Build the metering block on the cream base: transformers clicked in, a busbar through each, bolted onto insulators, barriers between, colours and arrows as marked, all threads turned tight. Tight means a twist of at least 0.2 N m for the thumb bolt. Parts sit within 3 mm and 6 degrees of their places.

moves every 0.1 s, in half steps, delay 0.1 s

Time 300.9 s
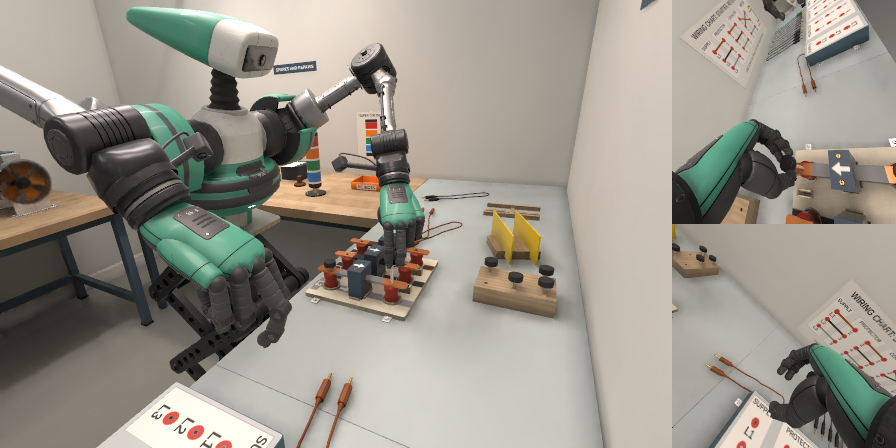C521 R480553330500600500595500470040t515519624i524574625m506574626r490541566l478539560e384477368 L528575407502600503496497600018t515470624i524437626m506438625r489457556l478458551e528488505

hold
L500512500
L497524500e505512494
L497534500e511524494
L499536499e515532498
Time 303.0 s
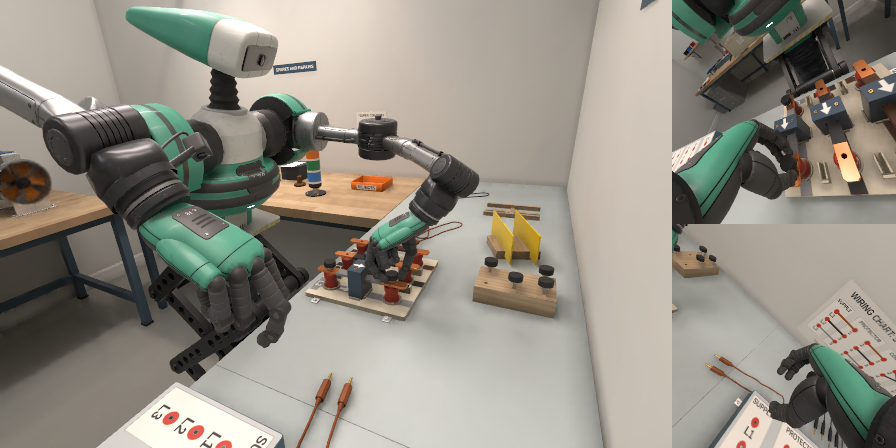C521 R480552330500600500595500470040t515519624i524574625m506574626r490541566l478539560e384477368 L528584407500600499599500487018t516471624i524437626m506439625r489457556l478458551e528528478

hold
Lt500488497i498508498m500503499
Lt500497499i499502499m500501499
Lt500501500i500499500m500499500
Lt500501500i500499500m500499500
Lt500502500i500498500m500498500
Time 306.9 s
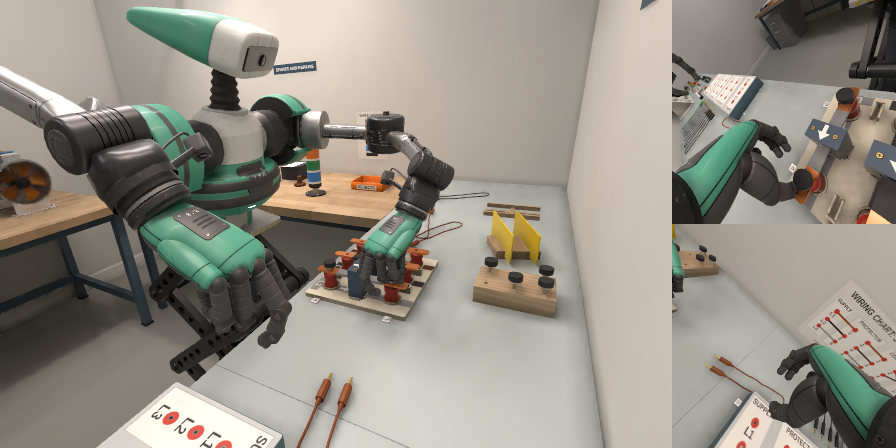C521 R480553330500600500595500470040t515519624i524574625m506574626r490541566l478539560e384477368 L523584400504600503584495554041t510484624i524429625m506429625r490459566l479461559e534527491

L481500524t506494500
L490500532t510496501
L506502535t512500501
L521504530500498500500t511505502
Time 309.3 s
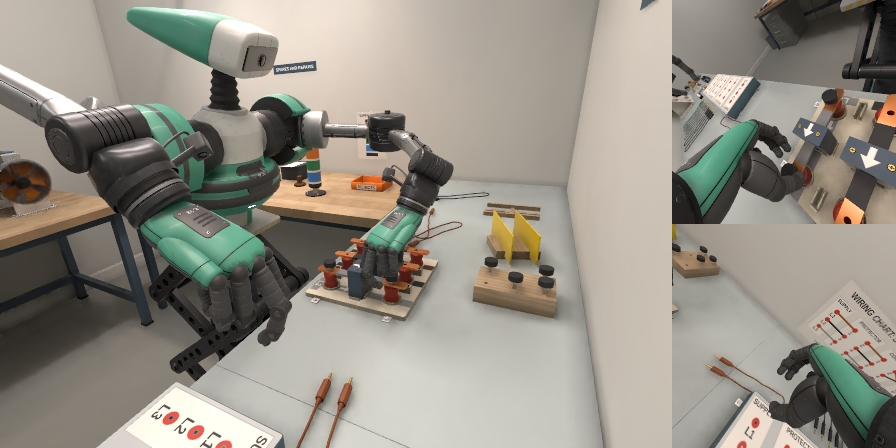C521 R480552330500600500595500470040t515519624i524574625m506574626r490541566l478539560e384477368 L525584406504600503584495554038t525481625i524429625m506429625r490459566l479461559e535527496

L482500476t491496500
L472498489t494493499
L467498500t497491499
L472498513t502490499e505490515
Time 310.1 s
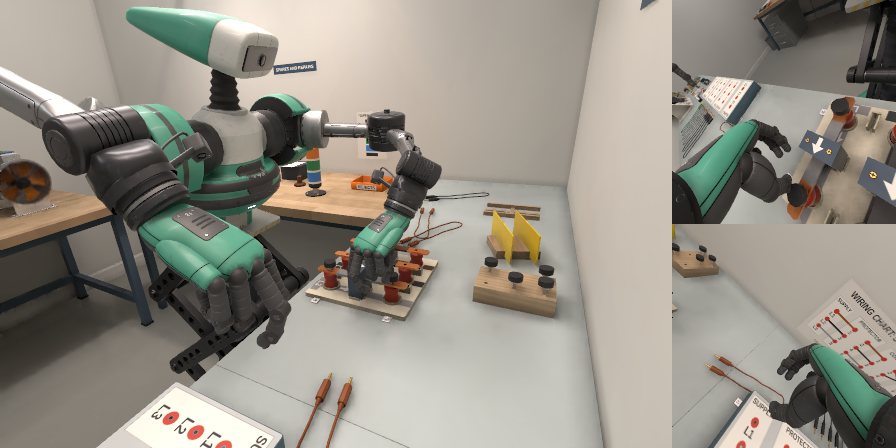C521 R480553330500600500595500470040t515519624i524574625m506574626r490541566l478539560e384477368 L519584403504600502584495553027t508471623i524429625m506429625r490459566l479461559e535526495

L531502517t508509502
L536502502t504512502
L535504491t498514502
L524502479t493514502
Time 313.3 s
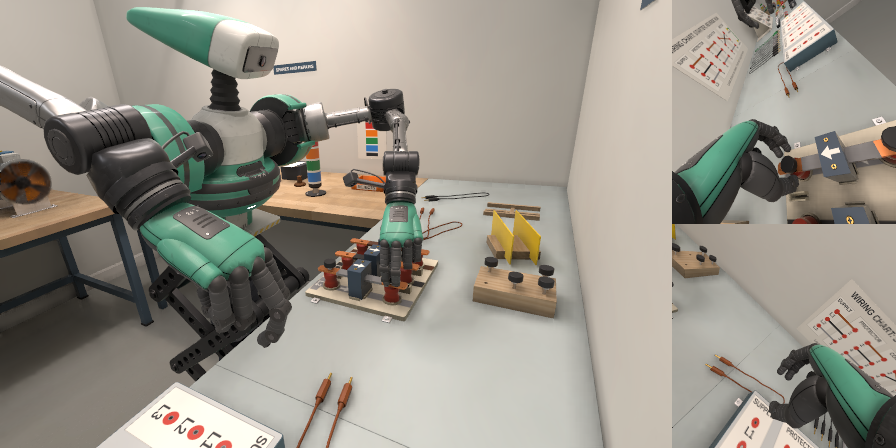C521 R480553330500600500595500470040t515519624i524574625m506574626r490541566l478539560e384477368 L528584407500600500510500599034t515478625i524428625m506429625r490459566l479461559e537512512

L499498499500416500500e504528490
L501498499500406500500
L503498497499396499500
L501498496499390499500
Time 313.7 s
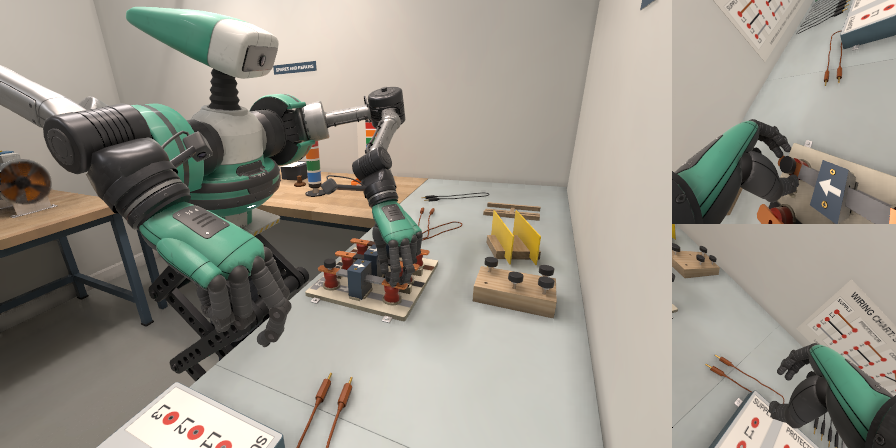C521 R480552330500600500595500470040t515519624i524574625m506574626r490541566l478539560e384477368 L527584408499600500455499589034t515478625i524428625m506429625r490459566l479461559e537513509

L498498496500386500500e484508410
L499498499500386500500
L500500500500386500500e469512403
L499502501501386501500e462512404
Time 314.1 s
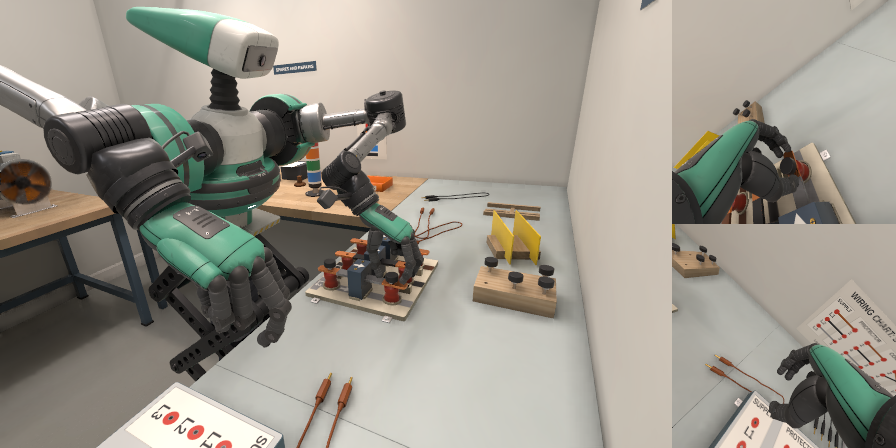C521 R480552330500600500595500470040t515519624i524574625m506574626r490541566l478539560e384477368 L528583407500600499405500532034t515478625i524428625m506429625r490459566l479461559e534515493

L500500500503384500500
L497500500501386501500
L497500500501386501500
L499500501501392501500e457518440
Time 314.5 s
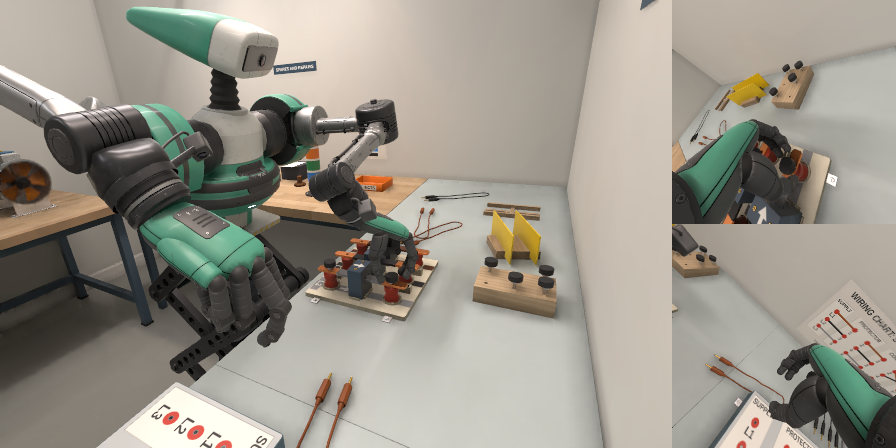C521 R480553330500600500595500470040t515519624i524574625m506574626r490541566l478539560e384477368 L528584407501600499411500454034t515478625i524428625m506429625r490459566l479461559e527520476

L499500501501426501500
hold
hold
hold
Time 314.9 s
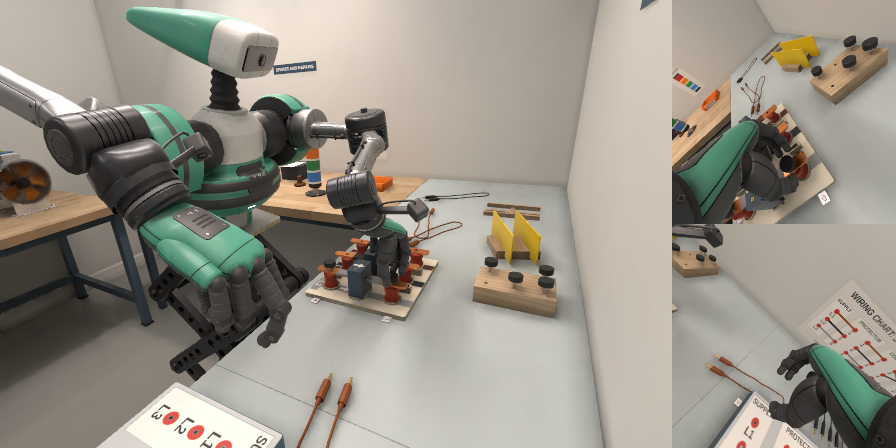C521 R480553330500600500595500470040t515519624i524574625m506574626r490541566l478539560e384477368 L528584407500600500447500415034t515478625i524428625m506429625r490459566l479461559e521523468

L500502503t500497500i500501501m500501501
L500506503500508500500t500494500i500506501m500507501
L499504501500546500500i500511500m500511500
L500500500500586500500t500494500i499506500m500506500
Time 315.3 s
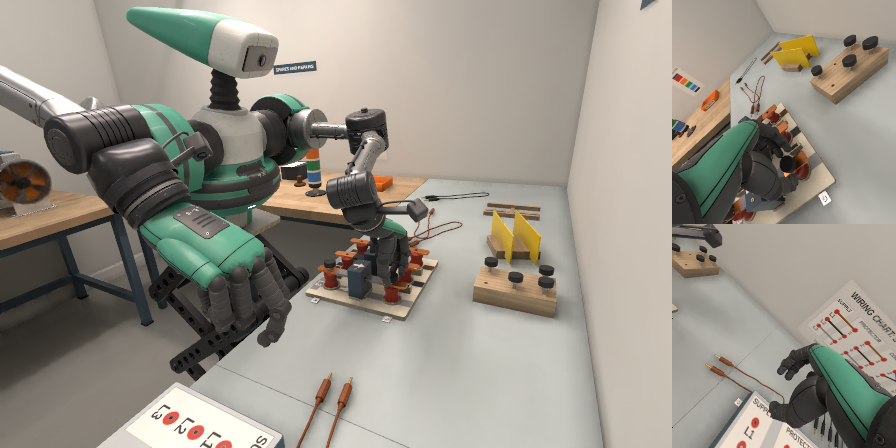C521 R480553330500600500595500470040t515519624i524574625m506574626r490541566l478539560e384477368 L528584407500600500445500417030t515475625i524430626m506430626r490459566l479461559e521523468

L499498501500610500500t500495500i499506500m500501500
L499498501500614500500t500499499i499501499m500502499e539462567
L500498500500614500500t500487496i499508498m500508497r500500499l500500499
L500498500501614499500t502475490i498514495m500514494r500500497l500500497
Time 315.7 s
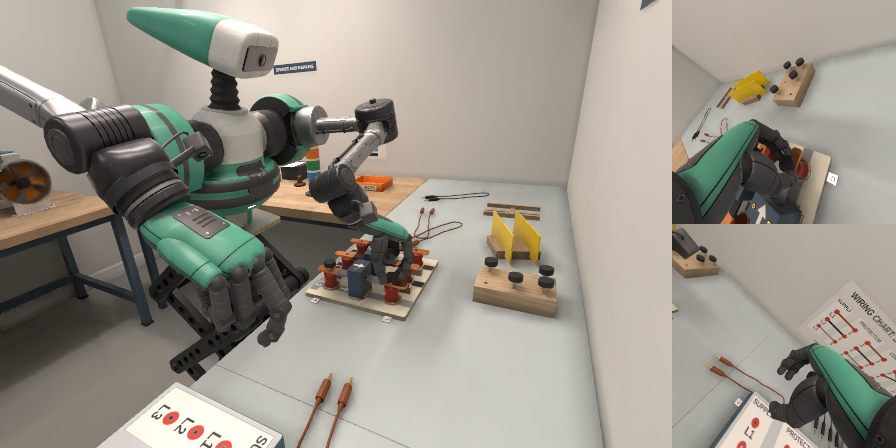C521 R480552330500600500595500470040t515519624i524574625m506574626r490541566l478539560e384477368 L528584407500600500404500471021t516471625i524436626m506435626r490459566l479461559e528517479

L499498501501616499500t503465485i498518494m500518492
L499498501500616500500i498516494r500500497
L501498501499614501500i497516494m499518492r500500497l501499498e522494598
L501498501499612501500t502467485l501499498
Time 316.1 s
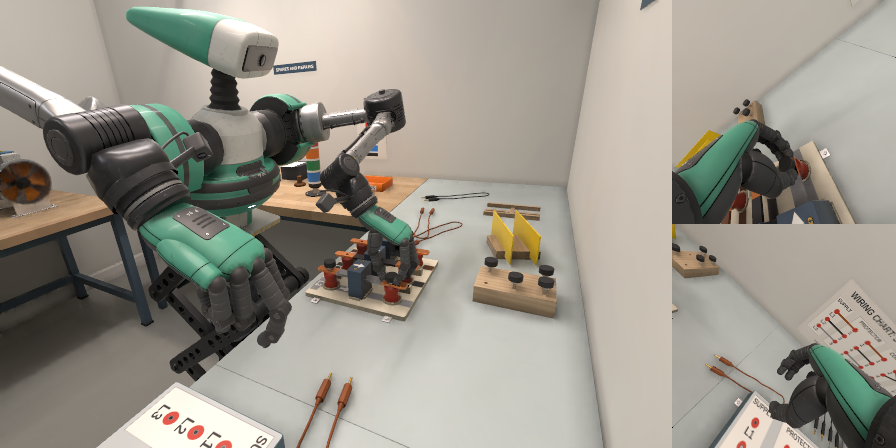C521 R480553330500600500595500470040t515519624i524574625m506574626r490541566l478539560e384477368 L528584407500600501413500549016t516469624i525440625m507437625r490460563l479461556e535514497

L501498501500602500500t502468486i497514494r500500497l501499498
L501498501500592500500t501469487i497514495m499516493l500500498
L503498500500586500500t500472488i498513495r500499497l500500498
L503498500499580501500t499473489m500515493l500500498
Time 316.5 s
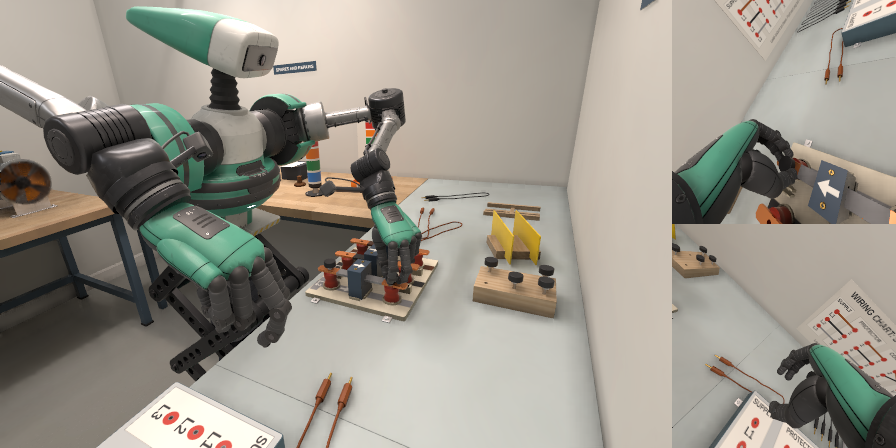C521 R480553330500600500595500470040t515519624i524574625m506574626r490541566l478539560e384477368 L527584408501600501469500595016t517469624i524440625m506437625r490460560l479460554e537514511

L504498498499576501500t499474490i498512496m500514494r500499498l500499498
L503496497500578503500t498475490m500513494r500499498e504560493
L503496497501586501500i497511496e500586479
L503498497500590503500t495476491i498511496m500511495r499499499l500499499
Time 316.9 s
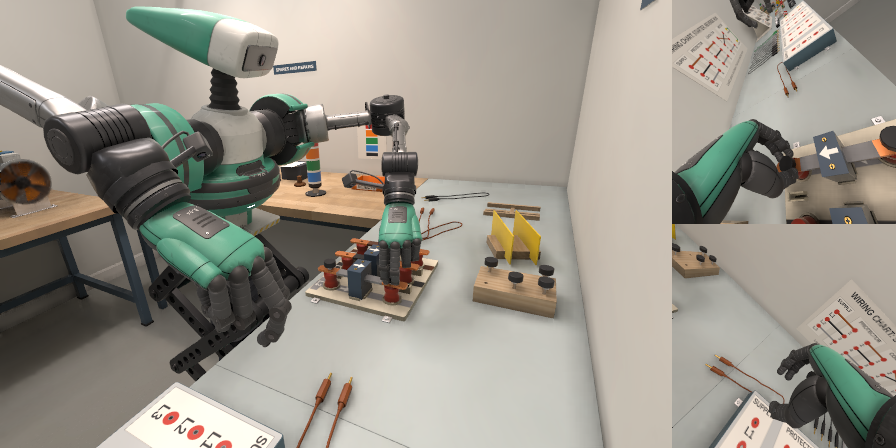C521 R480552330500600500595500470040t515519624i524574625m506574626r490541566l478539560e384477368 L528584408501600500524500597016t519469624i524439625m506438625r490458557l478459551e538520512

L501496499499564501500t494477491r499499499
L501496499499528501500t492476490i498512495m500511495
hold
Lt491474489i497513495
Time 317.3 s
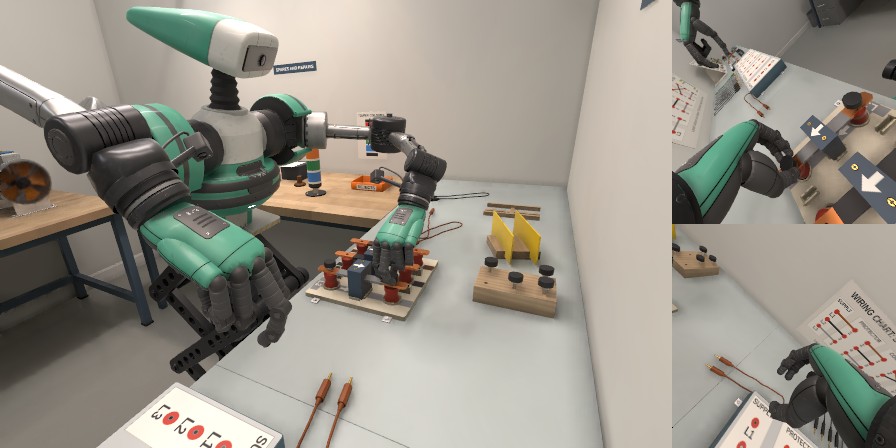C521 R480553330500600500595500470040t515519624i524574625m506574626r490541566l478539560e384477368 L528584408501600499562500578016t521469624i524439625m506439625r490457556l478458551e537530507

L500496497501506501500t492469486i497516494m500514493
L501498499503544500500t492468486i497517494m500515493
L501498499503584500500t491468486
L501496499501574501500
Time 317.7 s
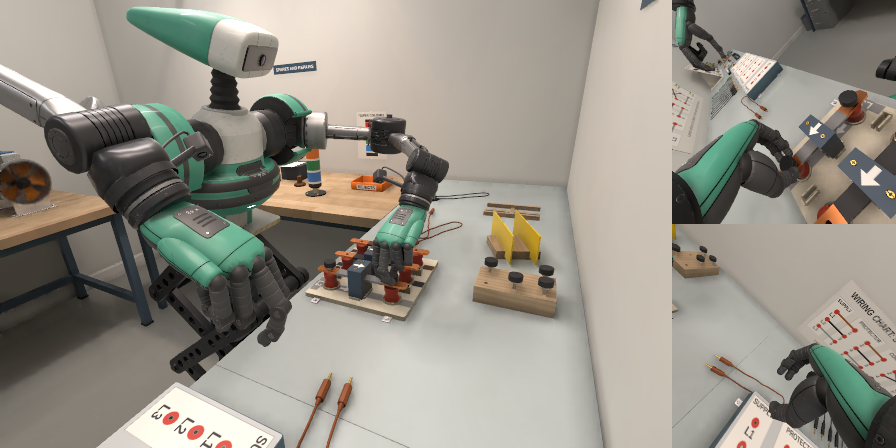C521 R480552330500600500595500470040t515519624i524574625m506574626r490541566l478539560e384477368 L528585408501600500571500571015t521468624i524438625m506439625r490457556l478458551e537531505

L500496497500536503500t489470487i498517494m500514493
Lt487472487i498516494m500513494
Lt486474489i498515495m500512495
Lt488476490i497514495m500511495
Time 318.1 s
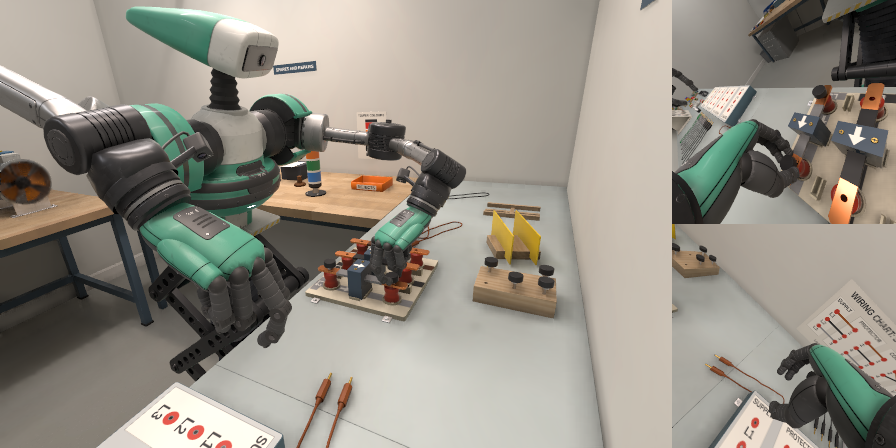C521 R480553330500600500595500470040t515519624i524574625m506574626r490541566l478539560e384477368 L528584407500600499589500545016t520469624i525437626m506439625r490457556l478458551e535533496

Lt489477491i497513496m500510496
L499498499501524501500t489479492i498512496m501509496
L500500500501568499500t490479492e478490426
L499500499501586499500t491480492i498512496m501508496
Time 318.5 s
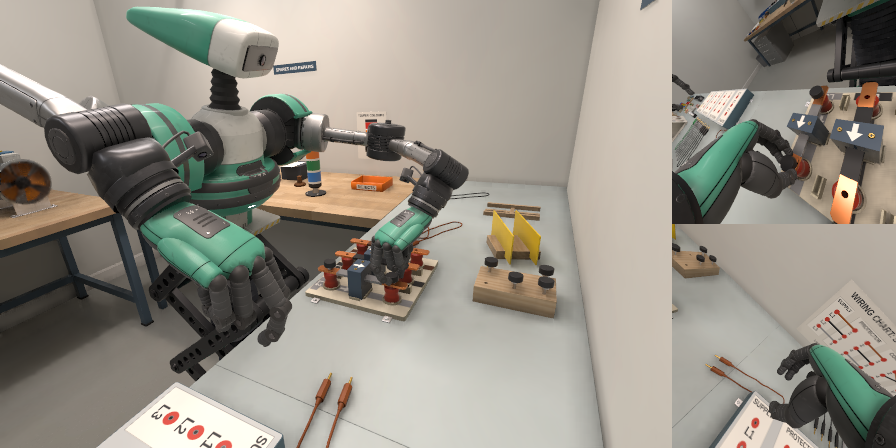C521 R480552330500600500595500470040t515519624i524574625m506574626r490541566l478539560e384477368 L528584407500600499594500535017t517470624i525437626m506439625r490457556l478458551e534533494

L497498500501556501500
L500498506501520501500t505486496i497514496m500504498
Lt513488497m499505498
Lt513492499
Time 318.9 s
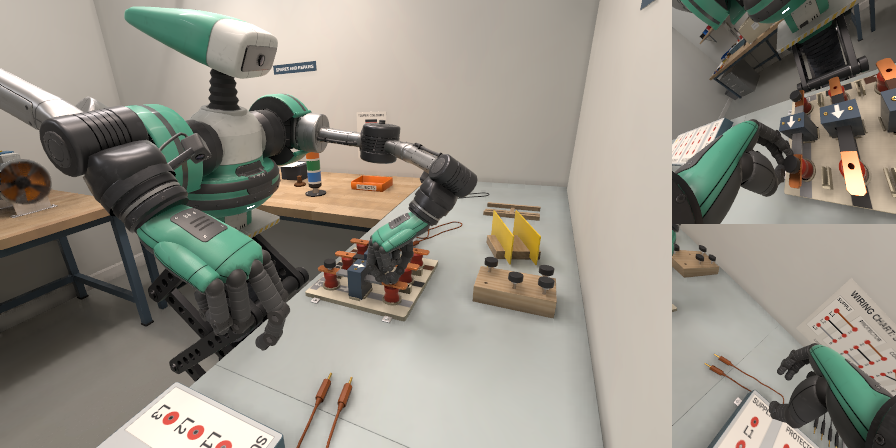C521 R480553330500600500595500470040t515519624i524574625m506574626r490541566l478539560e384477368 L527584406499600499600501502000t503457619i524439626m506445623r490457556l478458551e530532482

Lt513494499i498510497m499503499r500500501l500500501
Lt512503502i499503498m500496501r500501502
Lt511515504i499494499m501487502r500502505l501501504
L506500511t510520504i500491499m501484502r500502509l501504506
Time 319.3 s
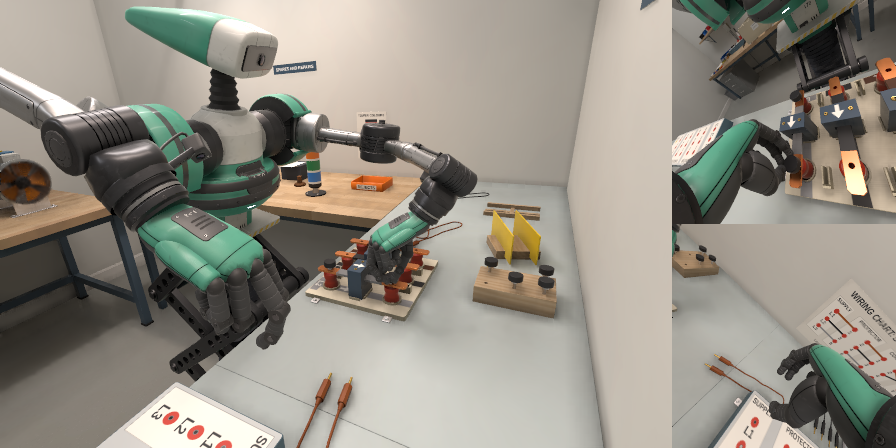C521 R480553330500600500595500470040t515519624i524574625m506574626r490541566l478539560e384477368 L527584406499600499600501501002t504458620i524438626m506443623r490458557l478458551e529531482

Lt512522504i500490500l501503507
Lt512516503i500494501
Lt504505501r500500502
Lt500499500l500500501
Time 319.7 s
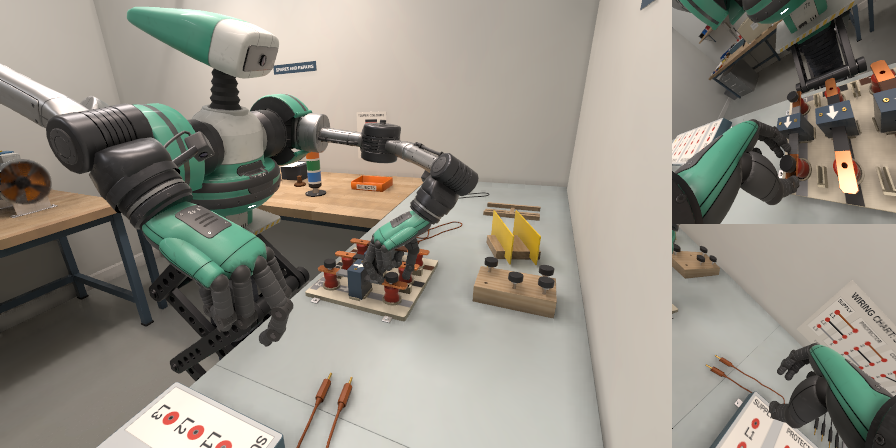C521 R480552330500600500596500470040t515519624i524574625m506574626r490541566l478539560e384477368 L528584408500600499600500502038t517481625i524428625m507429625r490460565l479461559e530531483

L497490500t498496500i500501500
L497468503t498497500
L488452508
L468454517
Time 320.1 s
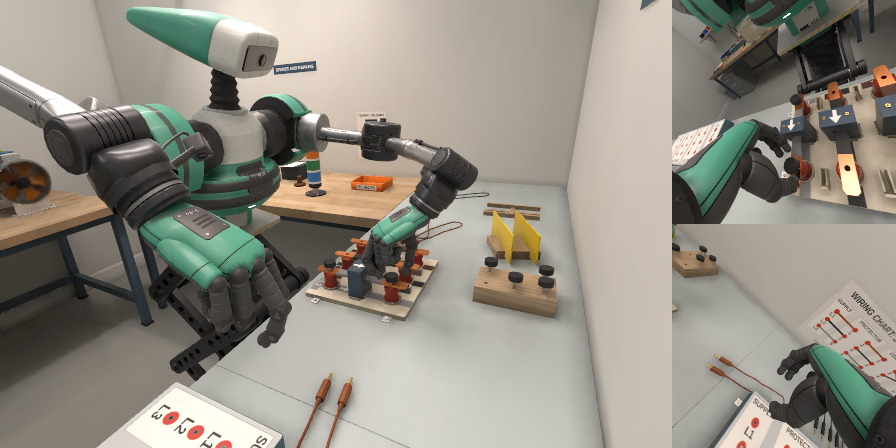C521 R480553330500600500595500470040t515519624i524574625m506574626r490541566l478539560e384477368 L528580408500600500600500502035t515478625i524429626m507429625r490460566l478461559e530531483

L441464530e521484548
L413474546500498500500e525488562
L395484557e522496568
L391490558500496500500e516504560
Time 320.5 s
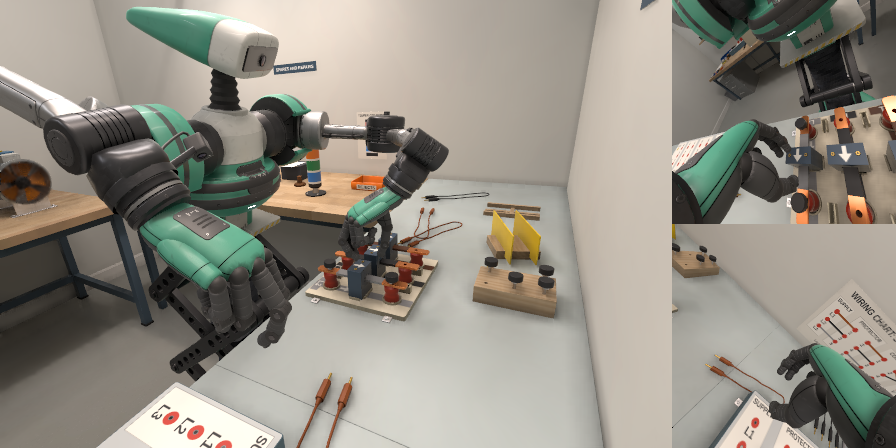C521 R480553330500600500595500470040t515519624i524574625m506574626r490541566l478539560e384477368 L514574415500600500600500503034t515478625i524429626m507429625r490460566l478461559e534527492

L408504549e509508543
L437528532e504516528
L466548517e501524514
L485554508e499526504
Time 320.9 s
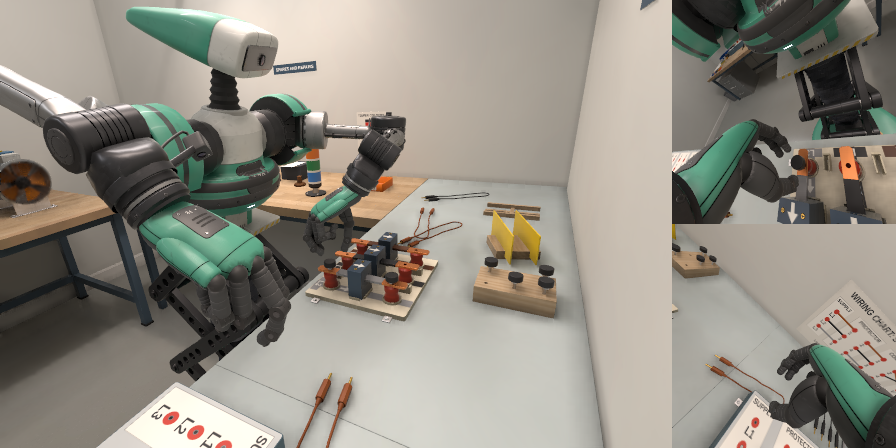C521 R480552330500600500595500470040t515519624i524574625m506574626r490541566l478539560e384477368 L498576423501600499600499504034t515478625i524429626m507429625r490460566l478461559e536529501

L496544502e499520501
hold
L500506500
hold
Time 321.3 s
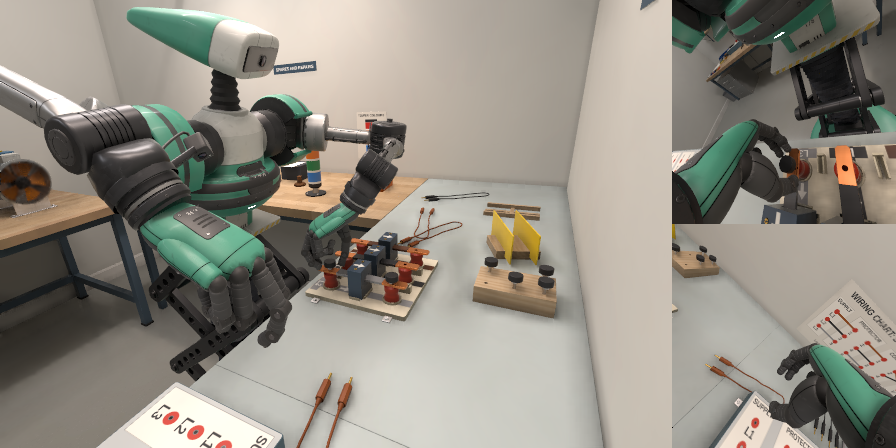C521 R480553330500600500595500470040t515519624i524574625m506574626r490541566l478539560e384477368 L497584424500600500600500504034t515478625i524429626m507429625r490460566l478461559e536533502

hold
L490502499501500496500
L479504497501500490500
L477504487
L482502478
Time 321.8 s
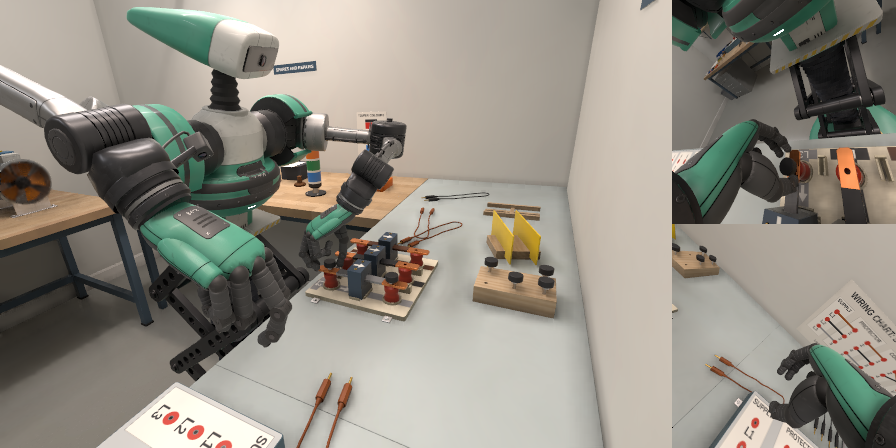C521 R480553330500600500595500470040t515519624i524574625m506574626r490541566l478539560e384477368 L495584423503600500600497504035t515479625i524429626m507429625r490460566l478461559e536532501

L478500480
L471498487t499494499
L467498500t500492499
L470498513t502490499
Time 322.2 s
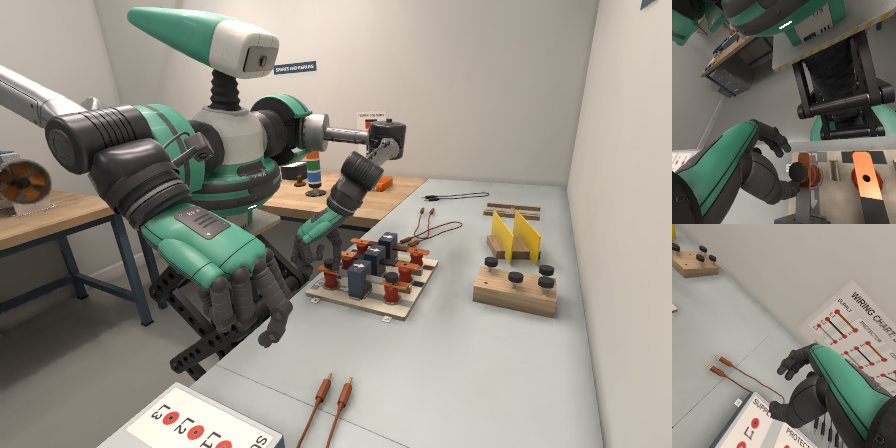C521 R480553330500600500595500470040t515519624i524574625m506574626r490541566l478539560e384477368 L491585420505600500600495504040t513484625i524429626m507429625r490460566l478461559e535532497

L479500527500500500500t505490499
L492500533t508491499
L507500534t510496500e507494531
L521502527t509503501e506492529
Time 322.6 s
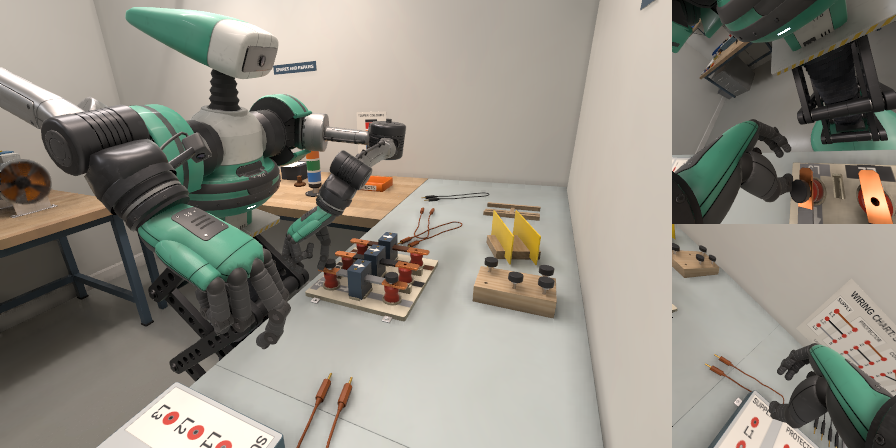C521 R480553330500600500595500470040t515519624i524574625m506574626r490541566l478539560e384477368 L487584423505600500600495504027t510470623i524429626m507429625r490460566l478461559e536532498

L531502514t507507501
L534502501t504510502
L530502487t500512502
L521500476t496512502
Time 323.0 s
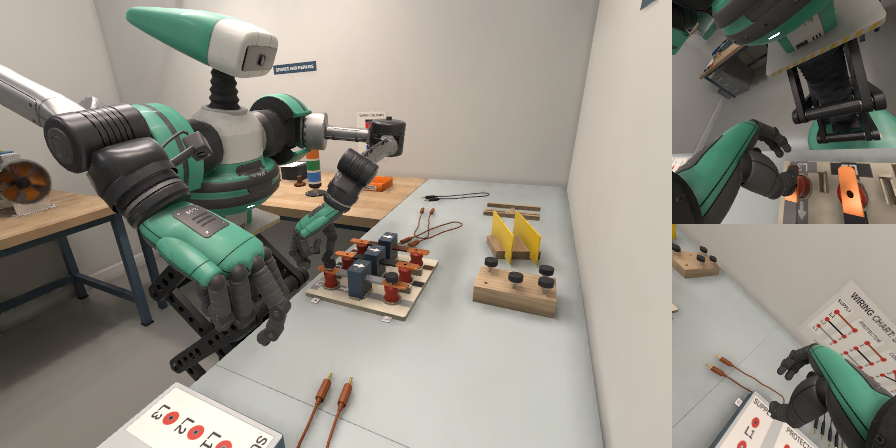C521 R480552330500600500595500470040t515519624i524574625m506574626r490541566l478539560e384477368 L491584427505600500600495504025t522469622i524429626m507429625r490460566l478461559e536531503

L507500468t493509501
L494498468t491506501
L479500476t491501500
L471498487t494497500
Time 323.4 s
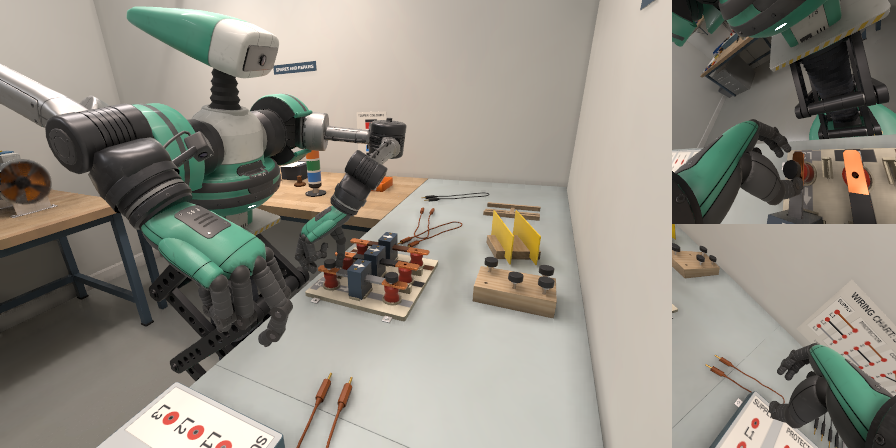C521 R480553330500600500595500470040t515519624i524574625m506574626r490541566l478539560e384477368 L493585421505600500600495505041t518484625i524429626m507429625r490460566l478461559e535532498

L470500503t497494500
L474498514t500493500
L483500525t503493500
L493500532t506492500
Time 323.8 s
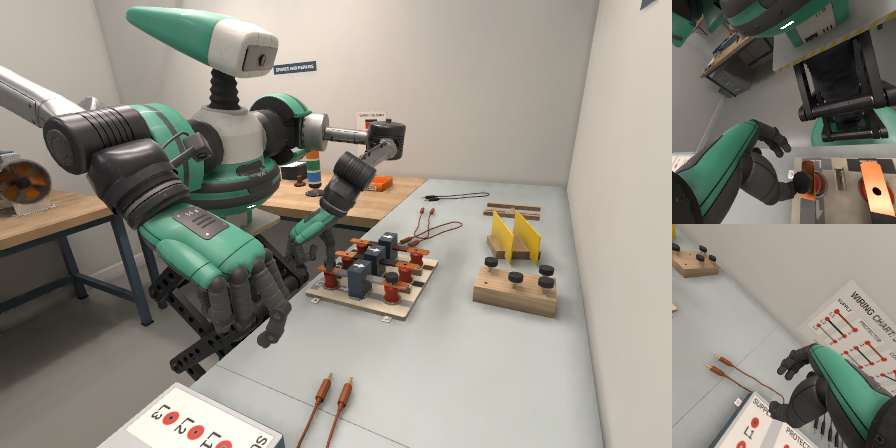C521 R480553330500600500595500470040t515519624i524574625m506574626r490541566l478539560e384477368 L488585420505600500600495504040t508483625i524429626m507429625r490460566l478461559e535532496

L507500534t510494500e507494531
L520502531t513499500
L532502518t513505501
L537504504t510511502
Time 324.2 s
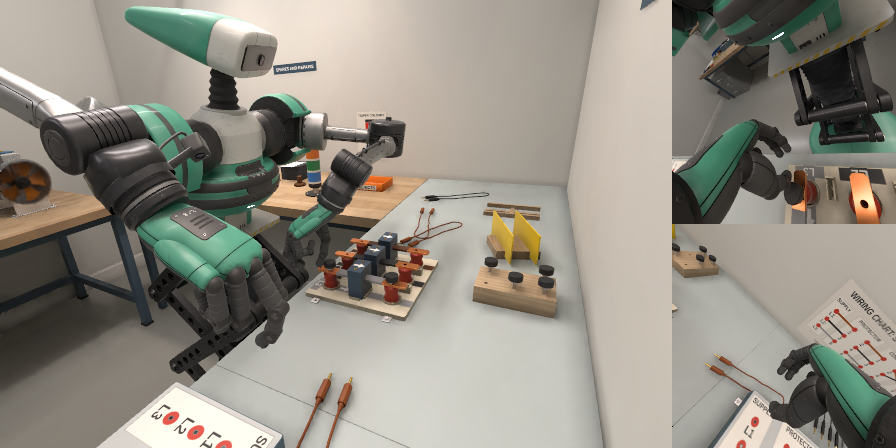C521 R480552330500600500595500470040t515519624i524574625m506574626r490541566l478539560e384477368 L488584426505600500600495503023t511467622i524429626m507429625r490460566l478461559e536532501

L533502487t504513502
L523502475t499514502
L507500468t496510501
L493498469t493506501
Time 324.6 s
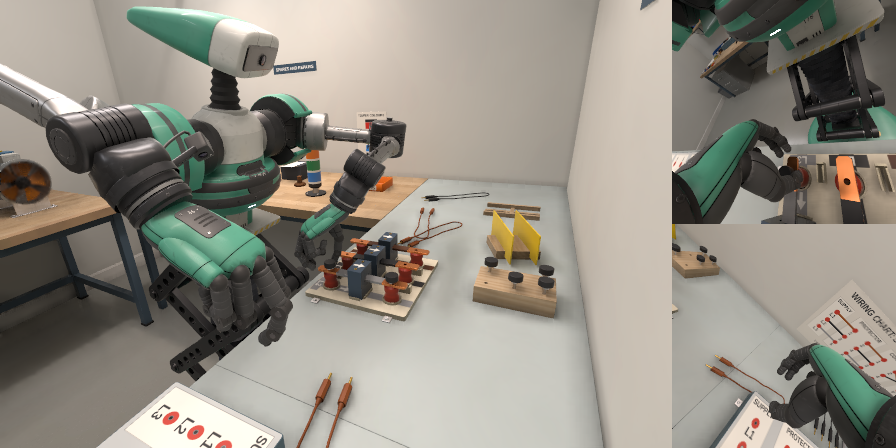C521 R480553330500600500595500470040t515519624i524574625m506574626r490541566l478539560e384477368 L494585425505600500600495504034t524478624i524429626m507429625r490460566l478461559e536532501

L480498477t492501501
L472500489t493496500
L470500503t496493500e500494494
L473500516t499491499
